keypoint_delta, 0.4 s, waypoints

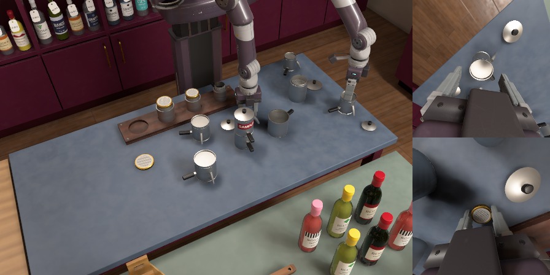R 107 1139 1201, 1 100 0, -100 1 -9, 45. L 498 1049 1218, 0 100 -1, -41 -1 -91, 87. Base. Camera 1972, -4 73 69, 100 5 0

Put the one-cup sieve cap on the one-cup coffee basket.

R489467507489500499509500500 L500500500 B500500500
